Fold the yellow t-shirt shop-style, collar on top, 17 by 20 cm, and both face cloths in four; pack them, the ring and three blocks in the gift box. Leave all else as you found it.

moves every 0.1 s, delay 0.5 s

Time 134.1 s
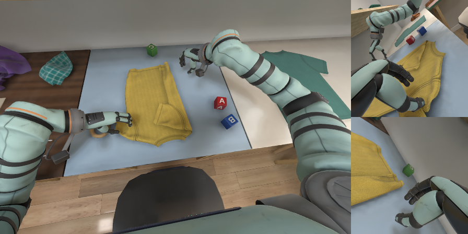C565 R515593347489598514438482577030t513518605i517560605m503561605e598572290 L459597280521598502414519453035t513485604i517436605m504437605e390599224 E491549

hold
L500499499
hold
hold
Le489487501
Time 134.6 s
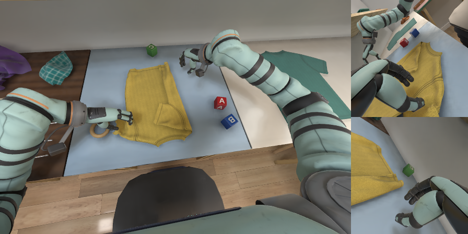C565 R515593347488598514438482577030t513518605i517560605m503561605e598572290 L459596281517599501410516459035t513485604i517436605m504437605e389596229 E491549

Le474468502
Le469456502
Le471451503
Le476449504
Le482449505
Le487450506
Le492453507
Le496457508
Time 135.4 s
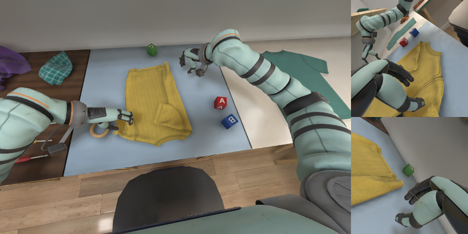C565 R515593347489598514438482577030t513518605i517560605m503561605e599572289 L460596281517599501410515459035t513485604i517436605m504437605e380584229 E491549

Le499467507
hold
hold
hold
L499498499500502501500t500499500m500501500
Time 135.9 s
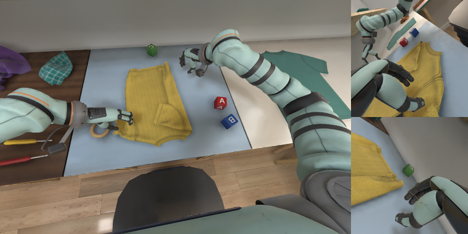C565 R515593347489598514438482577030t513518605i517560605m503561605e599572290 L460596281517599501410515459035t513485604i517436605m504437605e370552233 E491549

L497498498500505502500t500495500i500504500m500505500
L495499498501507503500
L493499498501509503500i500504500m500505500
L492500498501510504500t499496500i500504500m500505500
L492500497501511505500t499496500i500504500
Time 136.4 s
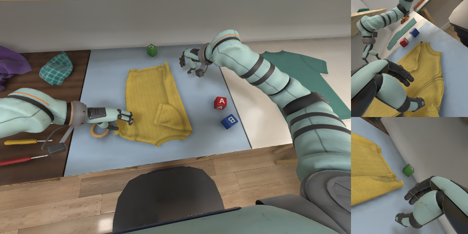C565 R515594347489598514438482577030t513518605i517560605m503561605e599572290 L459596281517599501410515459035t513485604i517436605m504437605e370548234 E491549

L493501497500511505500i500504500
L494501497500511505500t500495499m500502499
L494501497501512505500t500499500m499500500
L495502497501512505500t501496499i500502499m500502499
L496503497501510504500t500501500i501500500m500499500
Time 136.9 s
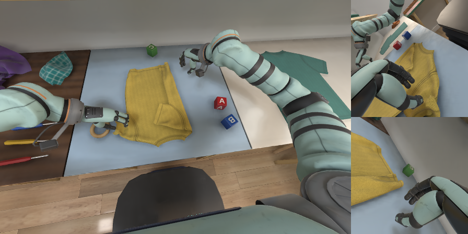C565 R515593347489598514438482577030t513518605i517560605m503561605e599572290 L456596281511599500404510474024t513479604i517441605m504443605e370547234 E491549

L495505497500509502500
L496509497500509501500i500499501
L498512496500508501500
L499511497500505501500
L500509499
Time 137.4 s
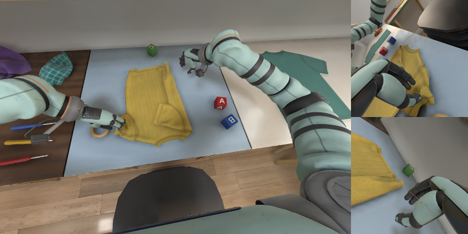C565 R515593347489598514438482577030t513518605i517560605m503561605e599572289 L452598279502600500400502496016t513475604i517445605m503446605e371548237 E491549

L500507499
L500505499
hold
hold
hold
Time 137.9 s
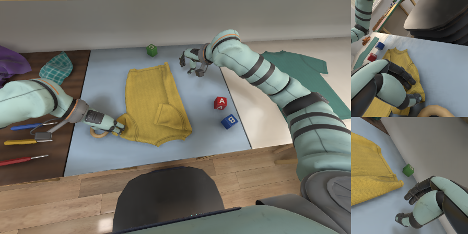C565 R515593347489598514438482577030t513518605i517560605m503561605e599572289 L450604278500600500400500509019t513476604i518445605m503445605e371552238 E491549

hold
hold
L500500499
hold
Li501501500
L501500499
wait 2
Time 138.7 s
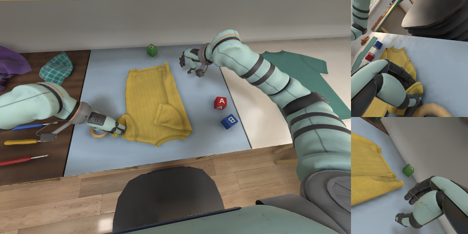C565 R515593347489598514438482577030t513518605i517560605m503561605e599572290 L450606278500600500400500509019t513476604i517445605m503445605e371553237 E491549

L500500499i500499500
hold
L500500499
hold
Li499499500
L500501499
hold
L500500500
L500500500t500498500i501500500
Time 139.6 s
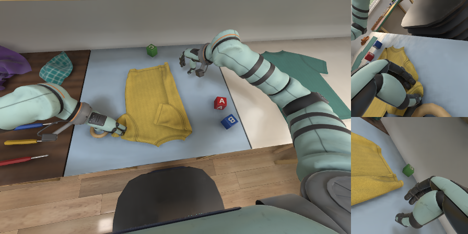C565 R515593347488598514438482577030t513518605i517560605m503561605e598572290 L450607278500600500400500509018t513476604i517446605m503445605e371553238 E491549

Lt501494499i500503500m500502500
Lt501493498i500504499
hold
Lt500498500
Lt500501501i500499501
Lt499503501
L500500499
hold
Lt500501501
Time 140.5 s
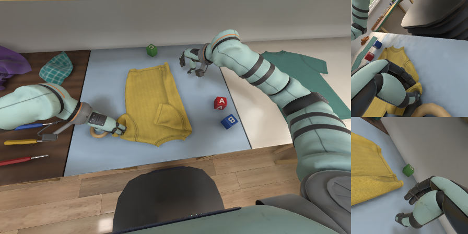C565 R515593347488598514438482577030t513518605i517560605m503561605e598572290 L450607278500600500400500509011t513471603i517449604m504447605e372553238 E491549

Lt500501501i500498501
hold
L500501499
Li500499500
hold
L500500499
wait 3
Lt501494499i500502500m500502500
L500501499t502485495i500508498m500505499
Lt503476490i500514495m500508497
Lt503477489i499515494m500509497
hold
Li499514494
Lt502480490m501506498
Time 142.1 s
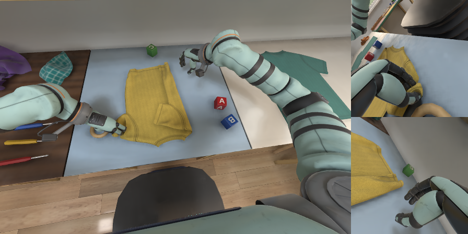C565 R515593347488598514438482577030t513518605i517560605m503561605e598572290 L450607278500600500400500509012t513473604i517449604m503447605e372553238 E491549

Li501515494
Lt502479490
L500501499m500507497
Li497515493
L500500499t501478489
Lm500507497
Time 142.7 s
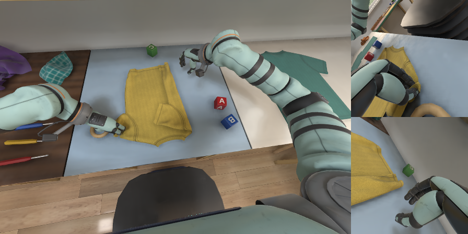C565 R515593347488598514438482577030t513518605i517560605m503561605e598572290 L450607278500600500400500509000t514465602i517452604m504453604e372553238 E491549

Li502516493
hold
hold
hold
hold
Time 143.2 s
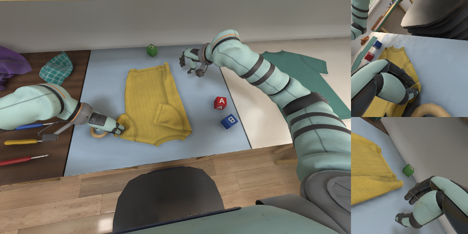C565 R515593347488598514438482577030t513518605i517560605m503561605e598572290 L450607278500600500400500509000t512465603i514453604m503454604e372553238 E491549

L500497499
L501494499500499500500
L502490500500499501500
L503486500500499501500
L504484500500498501500
L505483501500498502500
L506484501
L507485501500499501500
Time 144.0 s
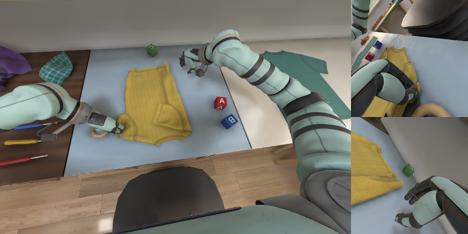C565 R515593347489598514438482577030t513518605i517560605m503561605e599572289 L450606278500600500400500509000t512465603i514453604m503454604e372552238 E491549

L508485501500498502500
L509485502500497502500
L510486502500497502500
L511487502500498502500t504477489
L513487503500498502500
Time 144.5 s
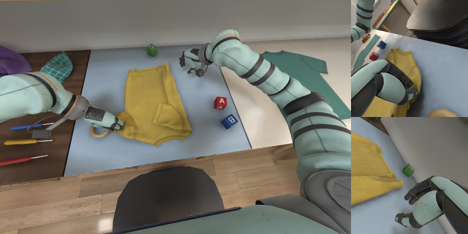C565 R515593347489598514438482577030t513518605i517560605m503561605e599572290 L453598279497600499400497506000t512465603i514453604m503454604e372548241 E491549

L514488503500497502500
L513489503500497502500m501507497
L513491502500498502500i503517493
L514492503500497502500
L515492503501496502500t504477488
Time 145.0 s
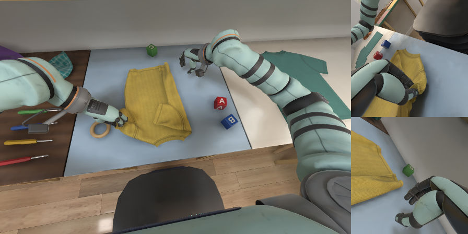C565 R515593347489598514438482577030t513518605i517560605m503561605e599572290 L458591281493600499400493502000t512465603i514453604m503454604e376546248 E491549

L516492503501497502500
L516493504500497502500i503517492m500508496
L516494504500496502500
L515495504501497502500
L515497503501497502500t503476488
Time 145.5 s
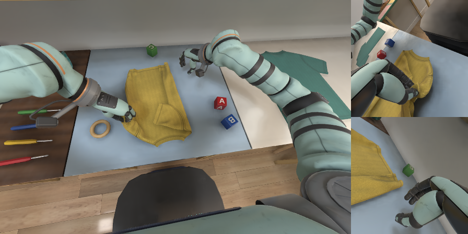C565 R515593347489598514438482577030t513518605i517560605m503561605e599572289 L465586283489599498401489496000t512465603i514453604m504454604e381544257 E491549

L516498503500497503500
L516499504500497503500
L515500504501497503500i500518492
L515502503501497503500
L515503503500498503500m501507497
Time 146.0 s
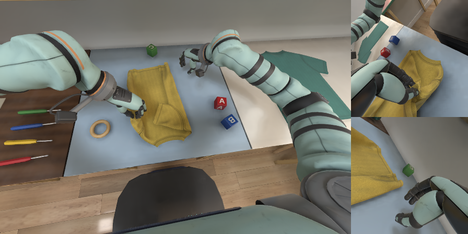C565 R515593347489598514438482577030t513518605i517560605m503561605e598572289 L473584286484599498402484490000t513465603i516453605m503455604e389542267 E491549

L514504503500498502500
L512505503501498502500
L510504501501498502500t503475487
L507502500
L503500500
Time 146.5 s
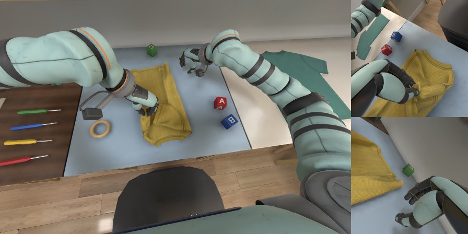C565 R515593347489598514438482577030t513518605i517560605m503561605e598572289 L482585288478598497404478484000t514465603i517453605m503455604e398540275 E491549

L500499500500500500500
hold
hold
L500499498
hold
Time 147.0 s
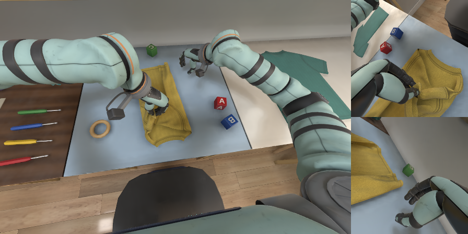C565 R515593347488598514438482577030t513518605i517560605m503561605e598572289 L487587290475597496405475482000t514466604i517453605m503456604e403541279 E491549

hold
R497498499500498499500t500498500i500503500m500502500
R494498500500495498500t500497500m500503500
R490498500500493498500
R487498500500491497500
R484497501500489496500
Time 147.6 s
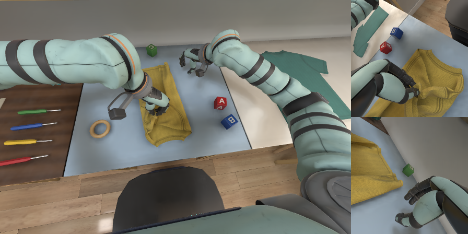C565 R515593347488598514438482577030t513518605i517560605m503561605e598572289 L487587290475597496405475482000t514466604i517453605m503456604e404541279 E491549

R482498501500488496500
R481498500500488496500
R481498500500487495500
R480498500500487495500
R479497499500488496500
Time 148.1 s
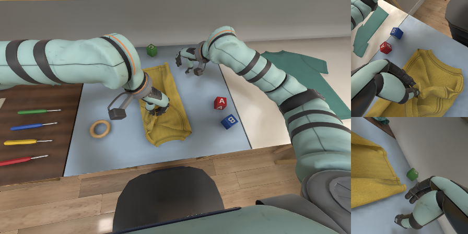C565 R511593348491599513430484570035t513516605i517563605m503563605e595571292 L487587290475597496405475482000t514466604i517453605m503456604e404541279 E491549

R479498499500489497500
R479498499500490498500
R478498499501490499500
R477499498501490499500
R477499498501491499500
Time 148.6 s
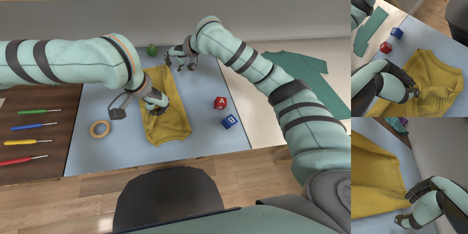C565 R500593348497599510413492549036t513515604i517563605m503563605e583568299 L487587289475597496405475482000t514466604i517453605m503456604e404541279 E491549

R476499498500491500500
R475499498500491500500
R475499498501491499500
R476499497501491499500
R477499497500492500500
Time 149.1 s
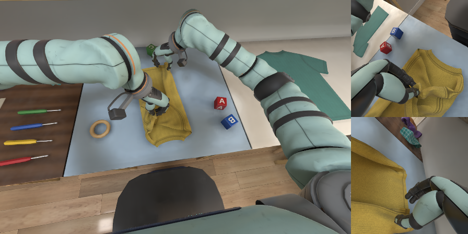C565 R488593348499599510405496531036t513515605i517563605m503563605e571567302 L487587289475597496405475482000t514466604i517453605m503456604e404541279 E491549

R482499498500494500500
R488499498501496500500
R494499498
hold
hold
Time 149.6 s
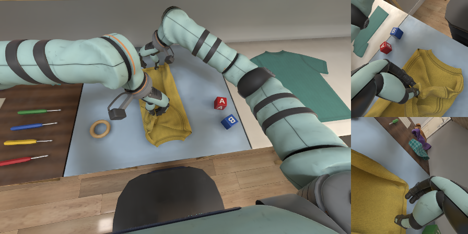C565 R474594347498599510401497514036t513515605i517563605m503563605e557565304 L487587289475597496405475482000t514466604i517453605m503456604e404541279 E491549

hold
L503499500500500501500
L505500501500499502500
L508501501500499502500
L510503502500499502500
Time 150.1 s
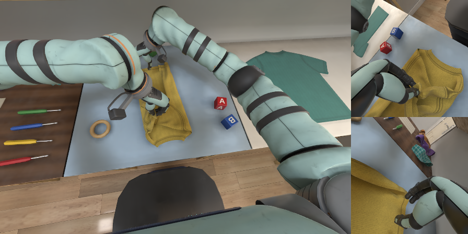C565 R469594347498599510400497509036t513515605i517563605m503564605e554565304 L487587289475597496405475482000t514466604i517453605m503456604e404541279 E491549

L511504502501498503500
L512504502501498503500
L511505502500498503500
L510505502500498503500
L510506502500499503500
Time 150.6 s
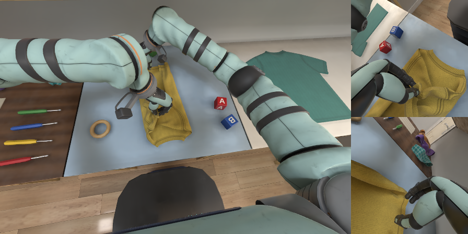C565 R469594347498599510400497509036t513515605i517563605m503563605e554565304 L490589290472596496406472481000t514466604i517453605m503456604e408540281 E491549

L510506502501499502500
L509507502501499502500
L509507502500498503500
L509508501
L508509501501499502500
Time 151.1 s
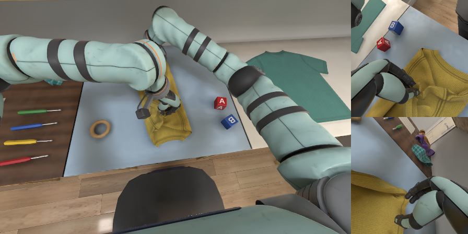C565 R469594347498599510400497509036t513515605i517563605m503563605e554565304 L496592292466594494409466477000t514466604i517453605m503456604e416540285 E491549

L506509501501499503500
L506508501
L505506501500499501500
L503504500500499501500
hold
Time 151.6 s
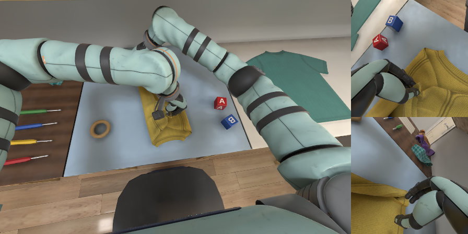C565 R469594347498599510400497509036t513515605i517563605m503564605e554565304 L500597294462592494411462475000t514466604i517453605m503456604e423542287 E491549

hold
hold
hold
hold
L498497499
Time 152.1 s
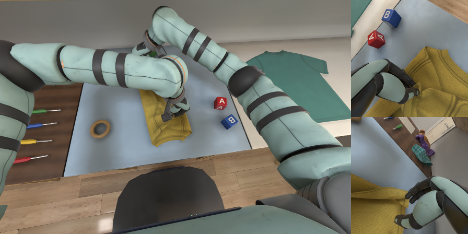C565 R469594347498599510400497509036t513515605i517563605m503564605e554565303 L502601294460591493412459474000t514466604i517453605m503456604e427543288 E491549

L496495498
L495494497
L493494497
L493495497
L495496497
L497497498
L499499499
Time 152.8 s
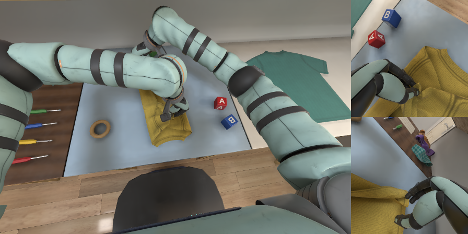C565 R469594347498599510400497509036t513515605i517563605m503564605e554565304 L501600294460591494412460474000t514466604i517453605m503456604e425542288 E491549

L500502499
L501505499
L501507499
L502507499
L502506500
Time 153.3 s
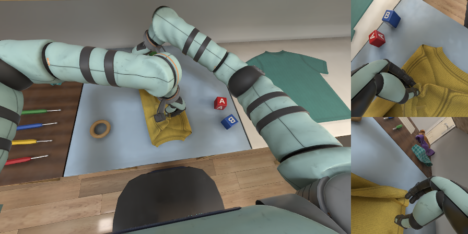C565 R469594347498599510400497509036t513515605i517563605m503563605e554565304 L499598293460591494412460474000t514466604i517453605m503456604e423541287 E491549

L502504499
L501502499
hold
hold
hold
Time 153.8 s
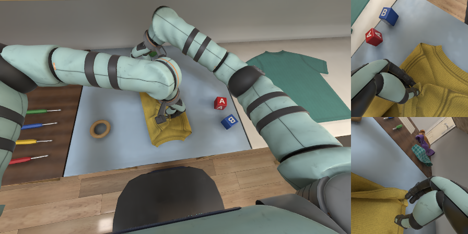C565 R469594347498599510400497509036t513515605i517563605m503564605e554565304 L499602293460591494412460474000t514466604i517453605m503456604e424544287 E491549

hold
Lt502478489i500515493m501505497
Lt500493496i500504497m501497499
Lt499510500i499491500m500488501
Lt498517501i497485501m500485501
Lt499519502i498484501m500486501
Lt499512501i499491500m500492500
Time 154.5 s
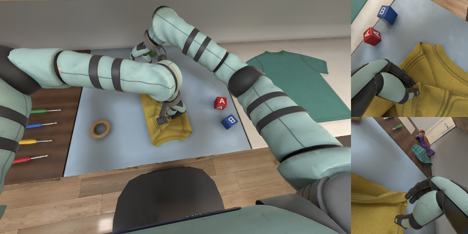C565 R469594347498599510400497509036t513515605i517563605m503563605e554565304 L499603293460591494412460474000t514466604i517453605m503456604e424545287 E491549

Lt500504500i499497500m500498500
hold
hold
hold
hold
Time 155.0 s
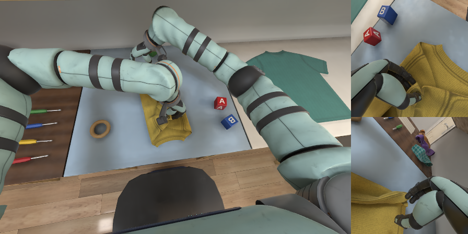C565 R469594347498599510400497509036t513515605i517563605m503564605e554565304 L499603293460591494412460474028t513480604i518440605m504440605e424545287 E491549

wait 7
L501494499
L502490499
L502486499
L501483499500500499500
L497482499501501496500
L491483500501501492500
L485484500501501491500
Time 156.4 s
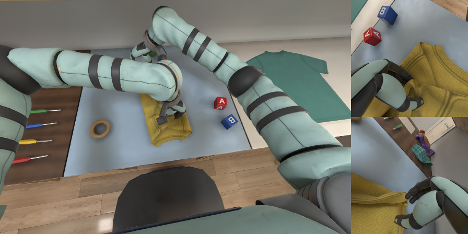C565 R469594347498599510400497509036t513515605i517563605m503563605e554565304 L500602293460591494412460474030t513482604i517439605m504439605e424543287 E491549

L480485500501502491500e466510487
L478488500501502490500
L477491500501501491500
L478493500500501493500
L480495500500501495500
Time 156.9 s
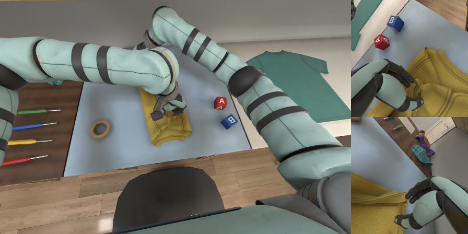C565 R469594347498599510400497509036t513515605i517563605m503563605e554565304 L498594294467594495409467474030t513482604i517439605m504439605e416541285 E491549

L481496500500501496500
L481497500500501497500
L481497500500501497500
L480497500500501497500
L480497500501501498500
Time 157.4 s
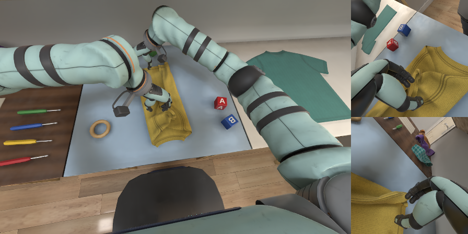C565 R470594347498599510400497509036t513515605i517563605m503564605e554565304 L486589294483599498404483477030t513482604i517439605m504439605e399545275 E491549

L479497499501501498500
L479498499500501497500
L479498499500501497500
L478498500500501497500
L478498500500501497500
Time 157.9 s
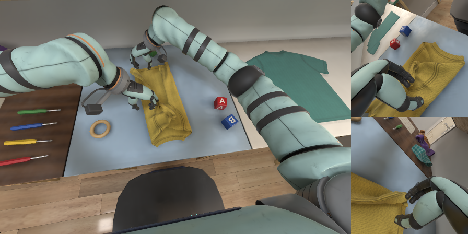C565 R470594347498599510400497509036t513515605i517563605m503564605e554565304 L476588295490599499403490478030t513482604i517439605m504439605e388546266 E491549

L479498499500501498500
L481498499500501498500
L485498499
L490499499501500499500
L496499499
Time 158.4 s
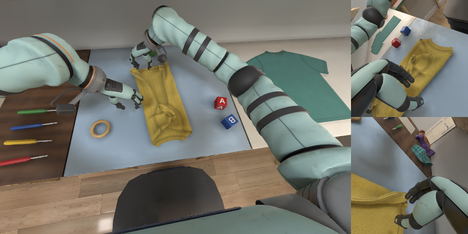C565 R470594347498599510400497509036t513515605i517563605m503564605e554565304 L465587295495600500402495480030t513482604i517439605m504439605e381546256 E491549

hold
hold
hold
hold
hold
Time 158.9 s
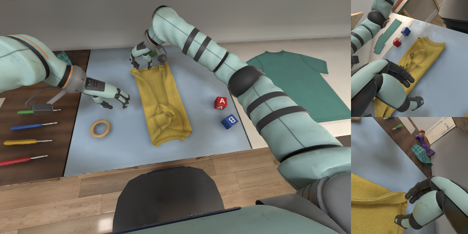C565 R470594347498599510400497509036t513515605i517563605m503564605e554565304 L455587295500600500402500481030t513482604i517439605m504439605e375545247 E491549

hold
L502498499
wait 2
L501499499
R500498499500499500500t500502500
R497498500500498499500t500507499i500496500m500498500
R493499500501496499500t500503500i500498500
R490500500501494500500t500505500i500497500
